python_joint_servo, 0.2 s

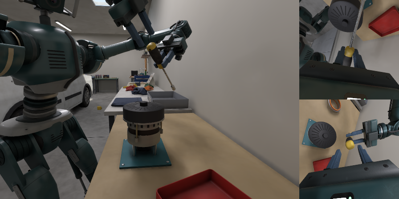R joints 118 42 -88 108 -71 60 -79, 455 -31 435, 34 60 -73, 37 62 69, 52. L joints 110 25 -107 67 -25 83 97, 494 41 352, -35 -62 -71, 87 -49 0, 26. Torso joints 403. Base. Camera 588 -521 327, -23 95 -19, 97 24 0
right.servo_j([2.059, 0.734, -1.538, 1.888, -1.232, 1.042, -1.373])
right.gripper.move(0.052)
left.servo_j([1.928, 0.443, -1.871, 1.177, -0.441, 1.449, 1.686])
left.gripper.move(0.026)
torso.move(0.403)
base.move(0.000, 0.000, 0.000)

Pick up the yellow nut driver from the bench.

right.servo_j([2.059, 0.730, -1.539, 1.885, -1.232, 1.043, -1.375])
left.servo_j([1.928, 0.444, -1.871, 1.176, -0.443, 1.450, 1.684])
left.gripper.move(0.002)
